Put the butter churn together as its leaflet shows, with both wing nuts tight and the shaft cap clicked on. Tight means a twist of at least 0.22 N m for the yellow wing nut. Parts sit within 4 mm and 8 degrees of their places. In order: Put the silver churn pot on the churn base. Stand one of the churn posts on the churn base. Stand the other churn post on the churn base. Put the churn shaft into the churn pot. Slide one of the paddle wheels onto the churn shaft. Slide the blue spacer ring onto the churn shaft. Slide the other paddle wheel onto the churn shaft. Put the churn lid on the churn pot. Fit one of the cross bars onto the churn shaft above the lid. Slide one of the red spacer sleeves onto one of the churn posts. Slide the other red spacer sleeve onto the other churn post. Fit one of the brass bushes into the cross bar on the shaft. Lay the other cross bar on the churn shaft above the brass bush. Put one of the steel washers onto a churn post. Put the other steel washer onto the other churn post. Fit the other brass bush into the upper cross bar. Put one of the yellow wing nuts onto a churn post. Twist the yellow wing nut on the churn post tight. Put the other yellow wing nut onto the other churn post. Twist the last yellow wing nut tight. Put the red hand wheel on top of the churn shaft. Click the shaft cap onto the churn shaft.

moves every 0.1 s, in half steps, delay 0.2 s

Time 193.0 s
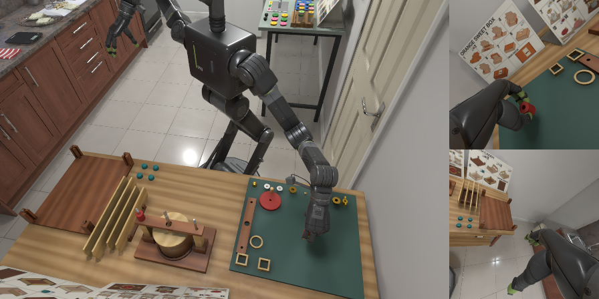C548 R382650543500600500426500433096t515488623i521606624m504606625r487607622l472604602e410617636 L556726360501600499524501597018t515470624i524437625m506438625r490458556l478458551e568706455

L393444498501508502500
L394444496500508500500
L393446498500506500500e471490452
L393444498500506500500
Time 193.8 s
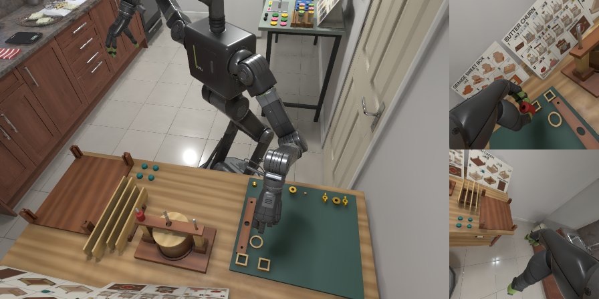C548 R382650543500600500426500433096t515488623i521606624m504606625r487607622l472604602e410617636 L517706360500600500533500595018t515470624i524437625m506438625r490458556l478458551e558701437

L393446498500506500500
L393446498501506502500
L393446498500508503500
L394446496500508503500
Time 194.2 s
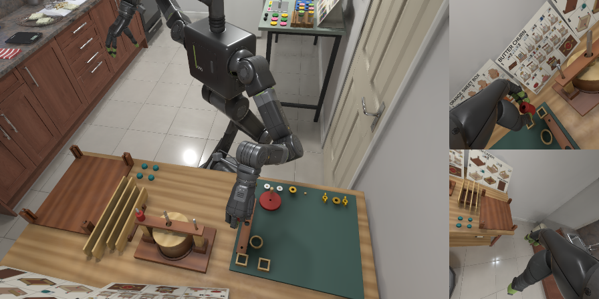C548 R382650543500600500426500433096t515488623i521606624m504606625r487607622l472604602e410617636 L496696359501600500537500593018t515470624i524437625m506438625r490458556l478458551e549694425

L396450498500506500500
L403464498500506500500
L416482499500506500500
L443506499t501486496r499499500
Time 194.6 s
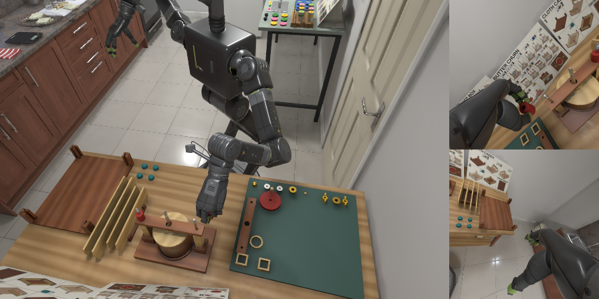C548 R382650543500600500426500433096t515488623i521606624m504606625r487607622l472604602e410617636 L474686359501600500542499591018t515470624i524437625m506438625r490458556l478458551e534687416

L468520500
L487520499
L497508500
hold
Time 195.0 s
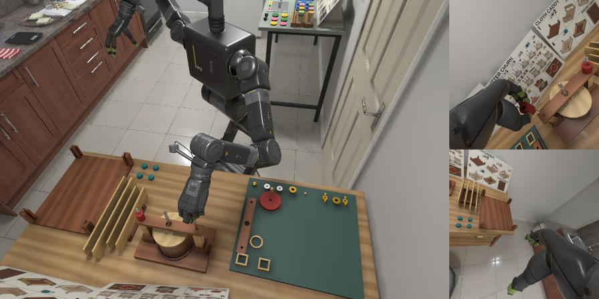C548 R382650543500600500426500433096t515488623i521606624m504606625r487607622l472604602e410617636 L468689358501600500543499590017t514470624i524437625m506438625r490457556l478458551e528688416

hold
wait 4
L502500499
hold
hold
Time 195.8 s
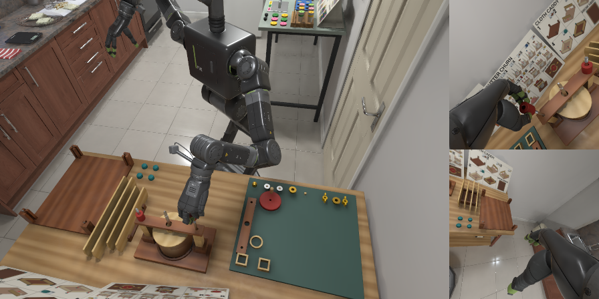C548 R382650543500600500426500433096t515488623i521606624m504606625r487607622l472604602e410617636 L468689358501600500543500590017t514470624i524437625m506438625r490457556l478458551e529688416

hold
L498500501
L498506501500500503500
L498510501
L500512500501500504500
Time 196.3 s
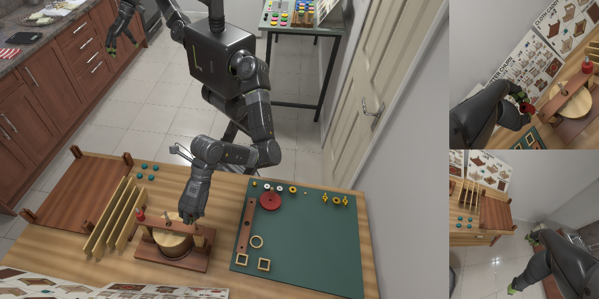C548 R382650543500600500426500433096t515488623i521606624m504606625r487607622l472604602e410617636 L468689358500600500543500590017t514470624i524437625m506438625r490457556l478458551e529689416

L499512498
L499512498
L499510498
L500512500
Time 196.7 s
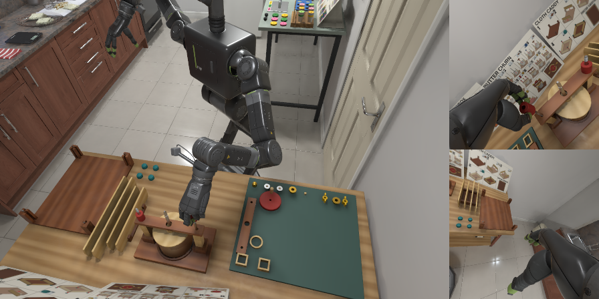C548 R382650543500600500426500433096t515488623i521606624m504606625r487607622l472604602e410617636 L468692358498600500543501590017t514470624i524437625m506438625r490457556l478458551e530690417

L500512500
L498512501
L498508501
hold
